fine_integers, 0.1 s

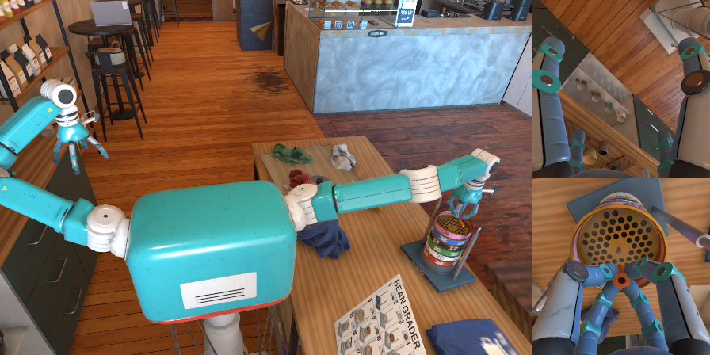R 46 -839 269, 1 1 -100, -52 85 1, 9, tips 0 -13 121, 13 0 121, 0 10 121, -10 0 121. L 333 374 462, 0 0 -100, 0 -100 0, 126, tips 0 73 123, 73 0 123, 0 -73 123, -73 0 123. Base. Camera -696 17 1073, 79 -18 -59, -21 -98 2
4639,-83872,26905,-8497,30136,171,922,0,-1292,12114,1329,0,12143,0,970,12089,-960,0,12080,33272,37359,46223,31389,21,22,12610,0,7271,12313,7277,0,12310,0,-7278,12309,-7276,0,12310,0,0,0

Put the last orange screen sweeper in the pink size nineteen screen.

4721,-84393,25696,-8492,30168,90,0,100,1308,10114,-2371,-400,8443,600,-1630,10089,1540,-600,10280,33262,37409,46208,31392,21,20,12610,0,7273,12311,7281,0,12308,0,-7280,12308,-7279,0,12308,5,-1,0
